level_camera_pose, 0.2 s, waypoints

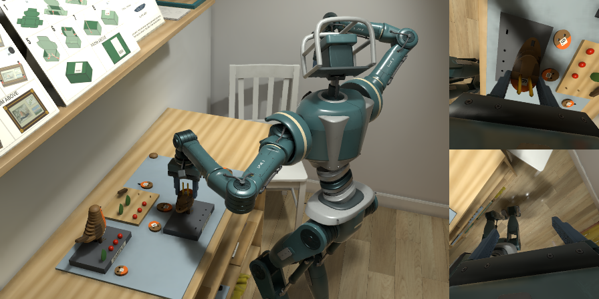R 432 792 1912, 0 100 0, 74 0 68, 110. L -112 1014 1344, 0 100 -1, -96 0 29, 52. Base. Camera 1979, 1 53 85, 100 -2 0
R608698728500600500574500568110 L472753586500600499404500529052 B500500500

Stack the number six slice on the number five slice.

L472753586500600499404501529042
